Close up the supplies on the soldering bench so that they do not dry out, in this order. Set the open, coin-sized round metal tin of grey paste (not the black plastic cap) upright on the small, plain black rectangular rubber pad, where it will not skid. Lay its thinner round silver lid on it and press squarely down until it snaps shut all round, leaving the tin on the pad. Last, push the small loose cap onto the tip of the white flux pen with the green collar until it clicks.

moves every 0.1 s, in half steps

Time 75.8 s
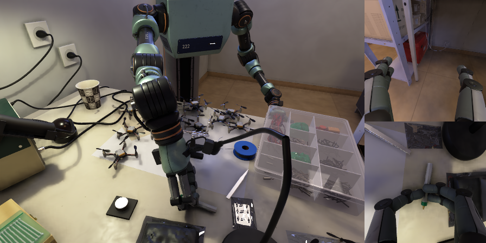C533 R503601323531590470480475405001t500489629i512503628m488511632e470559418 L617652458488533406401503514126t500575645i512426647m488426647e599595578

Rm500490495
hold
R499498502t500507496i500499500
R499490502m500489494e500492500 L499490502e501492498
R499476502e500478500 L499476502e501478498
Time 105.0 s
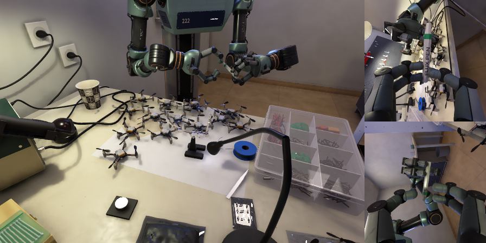C533 R534567442597521512479598501026t500477630i512521631m488521630e444584501 L544572436406521472510593536005t500512628i512490631m488490630e570584522

R517502506498502499500
R529504508496506501500
R534506507
R530506506497504501500
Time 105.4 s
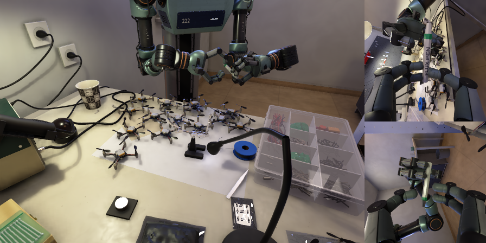C533 R540568443597521508479598500026t500477630i512521631m488521630e456585507 L545572436406521472510593536005t500512628i512490631m488490630e570584522

R521504505
R518502504
hold
R504498501
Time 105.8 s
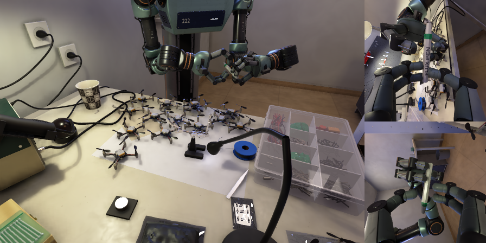C533 R543569444597522507478598500026t500477630i512521631m488521630e465584511 L545572435406521472510593537005t500512628i512490631m488490630e570584522

hold
R499498502
Rt500503499i500496500m500496500
Rt500504499i500495500m500495500
Rt500504500i500495500
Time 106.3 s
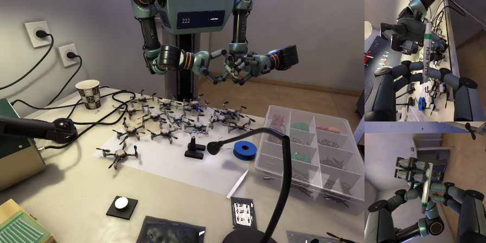C533 R543569444597522507478598500020t500480629i512517631m488518630e465584511 L545572435406521472510593537005t500512628i512490631m488490630e570584522

Rt500504500i500495500m500495500
Ri500495500m500495500
Rt500503500i500495500m500495500
Rt500503500i500495500m500495500
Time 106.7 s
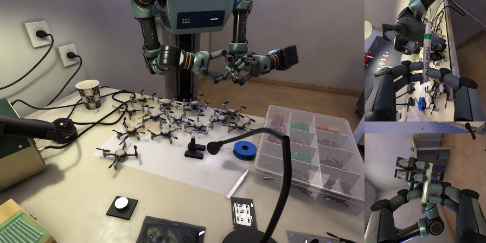C533 R543569444597522507478598500012t500483630i512513631m488512630e465584511 L545572435406521472510593537005t500512628i512490631m488490630e570584522

Rt500504500i500500499m500495500
Rt500504500i500501500m500495500
Rt500504500m500499500 L499500502
Rt500504500m500501500
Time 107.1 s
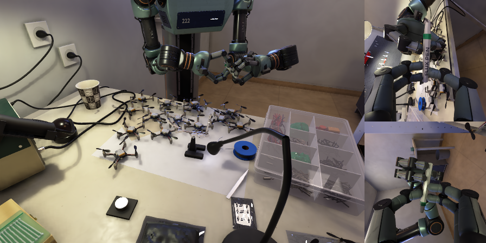C533 R543569444597522507478598500007t500487630i512513631m488510631e465584511 L545572435406521472510593537005t500512628i512490631m488490630e570584522

Rt500501499i500499500m500498499
Rt500502497i500496498m500494497
Rt500505496i500494497m500491496
Rt500506496i500494497 Lt500488494i500513492m500515490
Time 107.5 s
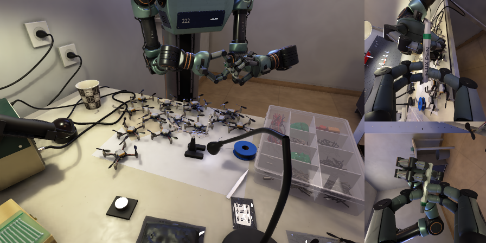C533 R543569444597522507478598500005t500488629i512509629m488510631e465584511 L545572436406521472510593537005t500512628i512490631m488490630e570584522

Rt500507496m500491496
Ri500497499
Rt500507496m500490495
hold
Rt500507496i500499500m500489495 Lt500491495i500510494m500511492
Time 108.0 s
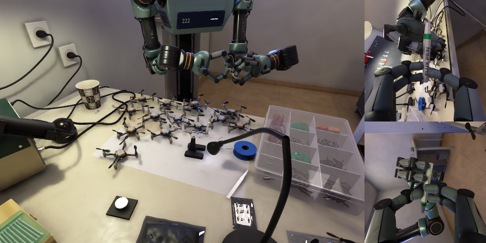C533 R543569444597522507478598500002t500488630i512505627m488511632e465584511 L545572435406521472510593537005t500512628i512490631m488490630e570584522

Lt500497499i500504499m500504498
Lt500501500i500499500m500499500
Lt500502500i500498500m500498500
Lt500503500i500497500m500497500
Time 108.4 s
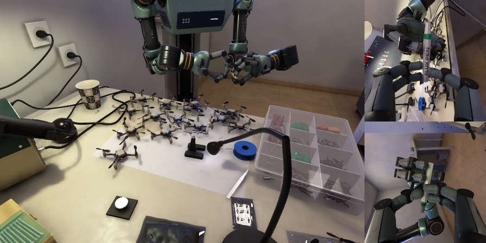C533 R543569444597522507478598500002t500488630i512505628m488510632e465584511 L545572435406521472510593537010t500515629i512488631m488488630e570584522

Lt500504500i500496499m500496499
Lt500506500i500493499m500494500
Lt500503500
Lt500502501i500497500
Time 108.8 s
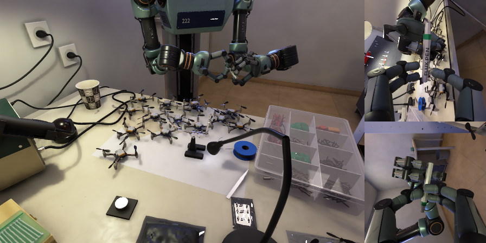C533 R543569444597522507478598500002t500488630i512505628m488510632e465584511 L545572436406521472510593537020t500519629i512482631m488482630e570584522

Li500499500
hold
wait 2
R488490485495498503500 L518492508
R482482466490492505500 L539488515
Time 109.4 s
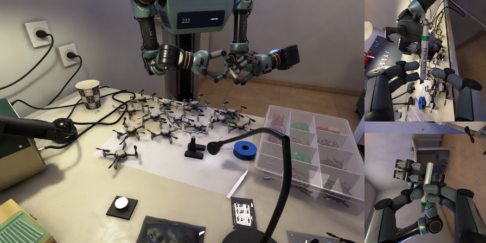C533 R542568442597523508477597497002t500488630i512505628m488510632e464584509 L547572437407521472510593536021t500520630i512481631m488482630e572585522

R503478442485486508500 L556482523
R531476420479482512500 L560476529
R544472407473482516500m500489493 L558470534
R540470406473482518500 L549468536
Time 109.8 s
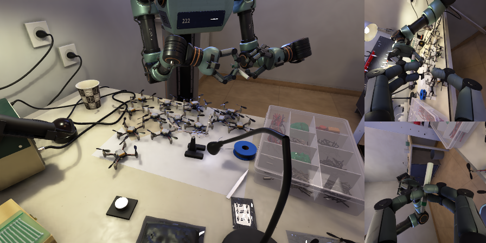C533 R548563424593534516470593479002t500488630i512505628m488510632e468585482 L559567442407522472510593537021t500520630i512481631m488482630e588583528

R527468406472486520500 L533470532
R519468405471488524500 L523476527
R508470408473492525500 L510486514
R501468403473494525500
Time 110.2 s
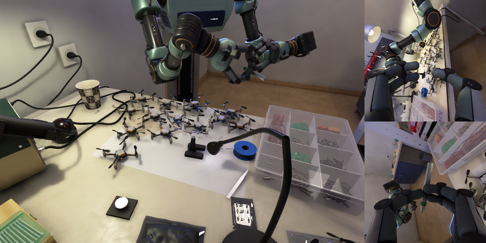C533 R551558404584552515458580458002t500488630i512505628m488510632e478575457 L564563447407521472510593537021t500520630i512481631m488482630e599580534

R489472401474496527500
R480474403474498527500
R471474406474500527500
R464476408474502527500
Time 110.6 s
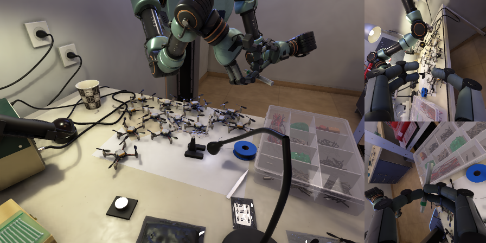C533 R547553382571570505444561444002t500488630i512505628m488510632e481562439 L564563446407521472510593537021t500520630i512481631m488482630e599580534

R455480407474500527500
R448484409477500526500
R442488409477500524500
R440490414477498524500
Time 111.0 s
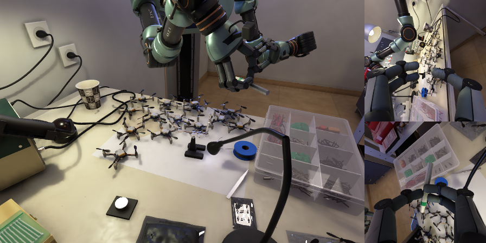C533 R535550362557582493435539434002t500488630i512505628m488510632e479549428 L564563446406521472510593537021t500520630i512481631m488482630e599580534

R434494419475496523500
R431500422475492523500
R429506423477488524500
R431512428477486524500
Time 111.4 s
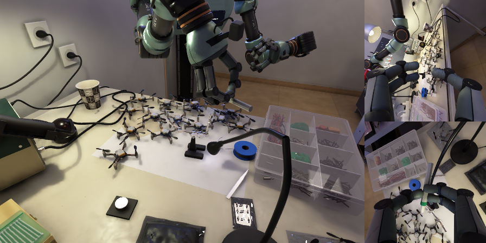C533 R520551344543589482436516425002t500488630i512505628m488510632e475539422 L564563446406521472510593536021t500520630i512481631m488482630e599580534

R434518433476482521500
R442522440478478520500
R450528449478474520500
R462530458480472516500
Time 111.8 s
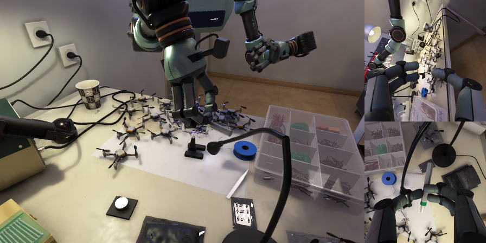C533 R508557332533591475449495414002t500488630i512505628m488510632e472534418 L564563446407521472510593537021t500520630i512481631m488482630e599580534

R472532465480470514500
R477532469481470513500
R483534475484470511500
R488530479486472510500
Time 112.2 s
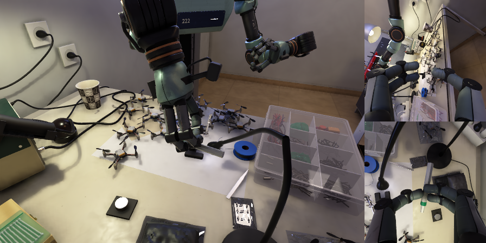C533 R504565325531590471470480407002t500488630i512505628m488510632e470532418 L564563446406521472510593537021t500520630i512481631m488482630e599580534

R492524485489478509500
R495516490492486506500
R497506497495492503500
hold
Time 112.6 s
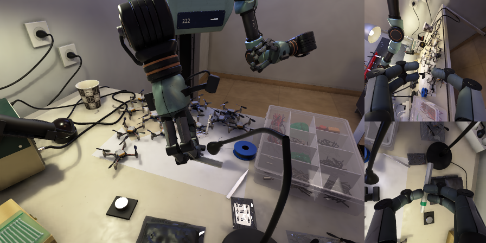C533 R503568322531590470480475405002t500488630i512505628m488510632e470530417 L564563446406521472510593537021t500520630i512481631m488482630e599580534

hold
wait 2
R501500503 L499502502
R501512503t500506496m500488492e503510499 L499514502e499514497
R499526502e503528499 L499528504e499530497
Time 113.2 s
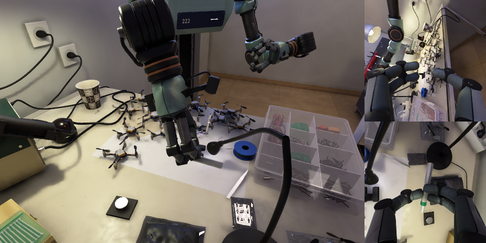C533 R503569322531590469480475405002t500488630i512505628m488510632e470531417 L564564446407521472510593536021t500520630i512481631m488482630e598581534

R499542504e500540500 L499542502e499544497
R499550502e500544500 L499550502e496544499
R499550502e502542501 L499550502e496544499
R499544504e502542501 L499546502e497544497
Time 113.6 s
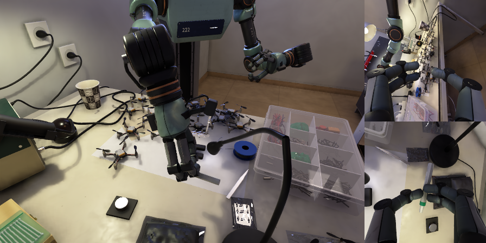C533 R503580322531590470480475405002t500488630i512505628m488510631e470541417 L564574447406521472510593537021t500520630i512481631m488482630e598591535

R499538504e503540499 L499540502e499542496
R499540504e503538499 L499540502e499542496
R499538502e503536499 L499538502e501542496
R499538502e503538499 L499540502e501542496
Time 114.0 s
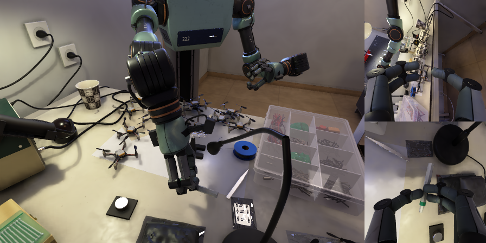C533 R503589322531590470480475405002t500488630i512505628m488510631e470550417 L564584447406521472510593537021t500520630i512481631m488482630e598600535

R499532502e503536499 L501534503e502540494
R499522504e501530498 L501524503e504536493
hold
hold
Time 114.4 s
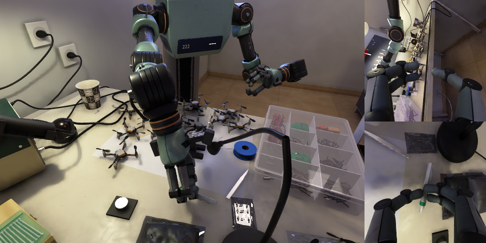C533 R503594322531590470480475405002t500488630i512505628m488510631e470557417 L564589447406521472510593537021t500520630i512481631m488482630e599607534

hold
hold
hold
R501512503
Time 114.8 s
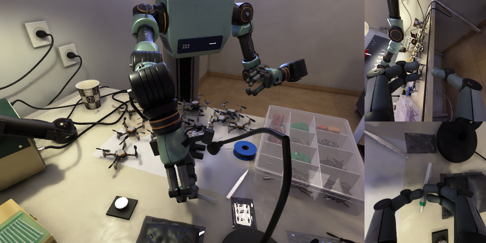C533 R503594322531590470480475405002t500488630i512505628m488510631e470557417 L564589447406521472510593537021t500520630i512481631m488482630e599606534

R502522501
R502524501
R499516502
R499514504
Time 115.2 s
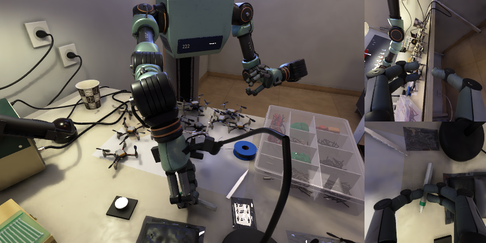C533 R503599322531590470480475405002t500488630i512505628m488510631e470558417 L564589447406521472510593537021t500520630i512481631m488482630e599606534

R499512504
R501508503
R501502503
Rt500507496m500489494
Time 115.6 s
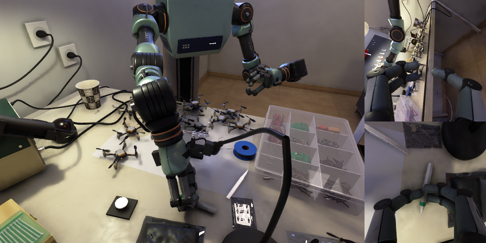C533 R503601322531590470480475405002t500488630i512505628m488510631e470558418 L564589447406521472510593537021t500520630i512481631m488482630e599606534

hold
Rt500506497m500492496
Rt500502499m500497499
Rt500499500i500501500m500501500
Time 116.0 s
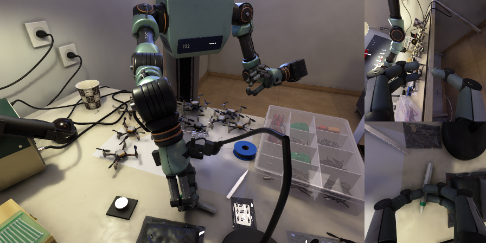C533 R503601322531590470480475405002t500488630i512505628m488510631e470558418 L564589447406521472510593537021t500520630i512481631m488482630e599606534

Rt500497500i500502500m500502500
Rt500496500i500504500m500504500
Rt500495500i500505500m500505500
Rt500495500i500509502m500507500
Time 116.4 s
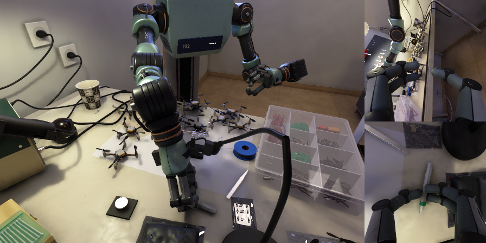C533 R503601322531590470480475405009t500484630i512508627m488513631e470558418 L564589447406521472510593537021t500520630i512481631m488482630e599606534

Rt500496499i500509502
Rt500497500
Rt500498499i500504501m500502499
Rt500500499i500502501
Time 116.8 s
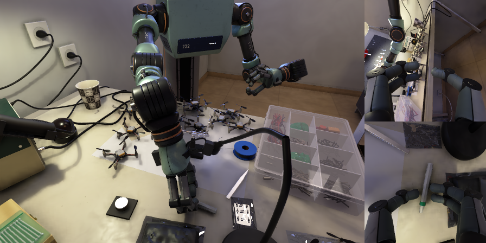C533 R503601322531590470480475405020t500480629i512517630m488518631e470558418 L564589447406521472510593537021t500520630i512481631m488482630e599606534

hold
Rt500501500i500501501
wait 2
R497474503
R494452506
R487432513
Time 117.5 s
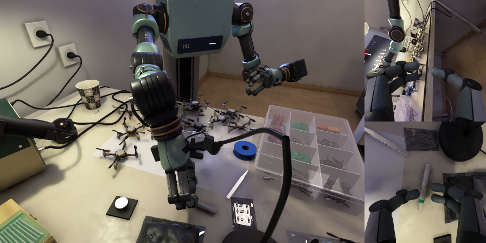C533 R503596322531590469480475405020t500481629i512517630m488518630e470558417 L564589447406521472510593537021t500520630i512481631m488482630e599606534

R480428521
R474424527
R475430532
R478442528
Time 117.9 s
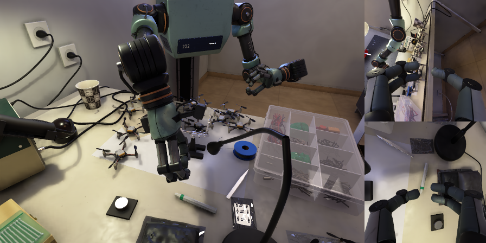C533 R498581327531590469480475405020t500481629i512518630m488518630e466559418 L564589447406521472510593537021t500520630i512481631m488482630e599606534

R484458522
R491480514
hold
R499498502
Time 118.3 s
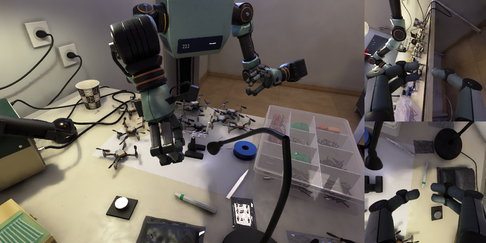C533 R496576330531590469480475405020t500481629i512518630m488518630e464560418 L564589447406521472510593537021t500520630i512481631m488482630e599606534

hold
hold
hold
hold
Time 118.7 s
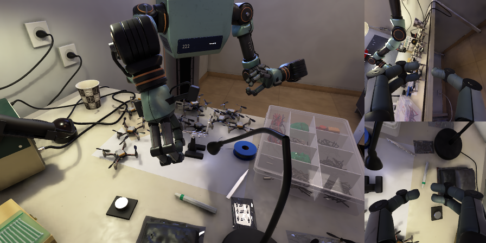C533 R496576330531590470480475405020t500481629i512518630m488518630e464559417 L564589447406521472510593537021t500520630i512481631m488482630e599606534

hold
hold
hold
hold
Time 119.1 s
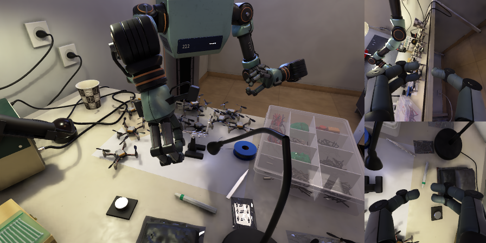C533 R496576330531590470480475405020t500481629i512518630m488518630e464559417 L564589447406521472510593537021t500520630i512481631m488482630e599606534

done
